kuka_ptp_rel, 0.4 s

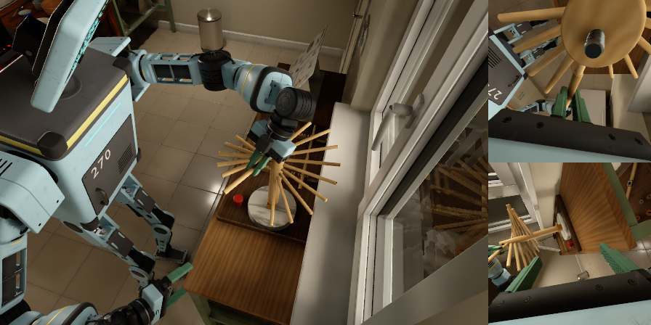R joints 4 41 5 115 -83 60 31, 404 -249 958, 42 83 -37, -17 -33 -93, 110. L joints 111 6 -81 44 121 -105 110, 529 17 1176, -37 -35 -86, 86 -48 -18, 11. Torso joints 495. Base. Camera 642 -460 1815, -17 60 -78, 96 27 -1

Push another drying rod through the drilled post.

L: PTP_REL {A1 0.06, A2 0.19, A3 0.03, A4 -5.81, A5 -1.48, A6 -3.05, A7 -5.38}
L: GRIP(0.4)
